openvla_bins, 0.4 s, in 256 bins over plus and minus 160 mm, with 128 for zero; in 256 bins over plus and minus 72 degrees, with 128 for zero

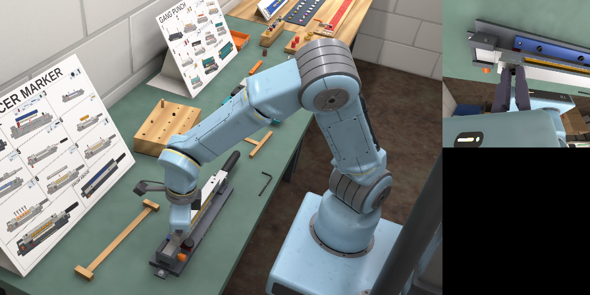R -93 171 1015, -9 78 62, -3 -63 78, 8. Base. Camera 1717, 9 -78 -62

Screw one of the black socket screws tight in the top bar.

128 128 128 128 129 128 65 128 128 128
